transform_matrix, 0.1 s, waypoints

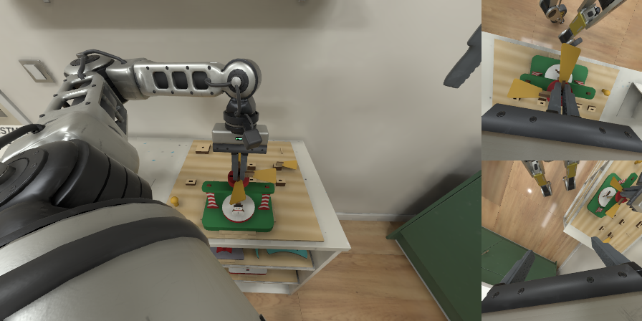R 341 -21 462, 0 0 -100, 0 100 0, 110. L 281 257 209, -14 -10 -99, -70 71 3, 5. Base. Head 46 42. Camera 98 60 497, 52 54 -67, 72 -69 0
right matrix: -1.000 0.000 0.001 0.341 0.000 1.000 0.001 -0.021 -0.001 0.001 -1.000 0.462; gripper: 0.110
left matrix: -0.698 -0.702 -0.140 0.281 -0.697 0.711 -0.095 0.257 0.167 0.031 -0.985 0.209; gripper: 0.005
base: 0.000 0.000 0.000
head: 0.804 0.732

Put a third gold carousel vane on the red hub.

right matrix: -1.000 0.000 0.000 0.341 0.000 1.000 0.001 -0.022 0.000 0.001 -1.000 0.462
left matrix: -0.698 -0.703 -0.138 0.281 -0.697 0.710 -0.094 0.257 0.165 0.030 -0.986 0.203; gripper: 0.000
head: 0.787 0.719
